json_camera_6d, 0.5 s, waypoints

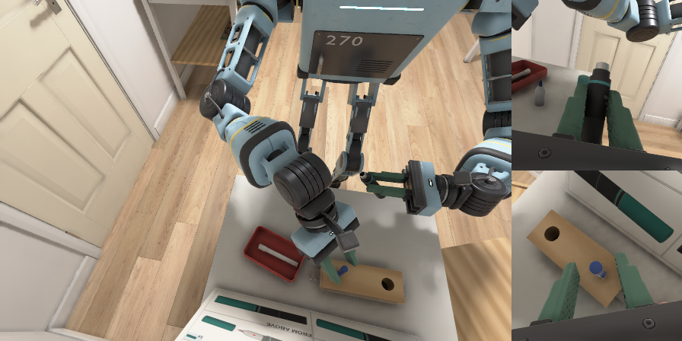R 166 185 481, 44 82 37, -78 56 -30, 39. L 261 26 562, -98 -11 18, 19 -84 52, 22. Base. Camera 614, -6 -53 -85
{"right": {"position": [0.166, 0.185, 0.481], "rotation": [0.448, 0.153, -0.881, -0.776, 0.555, -0.298], "gripper": 0.039}, "left": {"position": [0.261, 0.026, 0.562], "rotation": [-0.088, -0.538, -0.838, 0.190, -0.835, 0.516], "gripper": 0.022}, "base": [0.000, 0.000, 0.000]}

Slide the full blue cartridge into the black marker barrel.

{"right": {"position": [0.166, 0.185, 0.480], "rotation": [0.449, 0.154, -0.880, -0.776, 0.555, -0.299], "gripper": 0.000}, "left": {"position": [0.261, 0.026, 0.562], "rotation": [-0.088, -0.538, -0.839, 0.190, -0.835, 0.516], "gripper": 0.000}, "base": [0.000, 0.000, 0.000]}
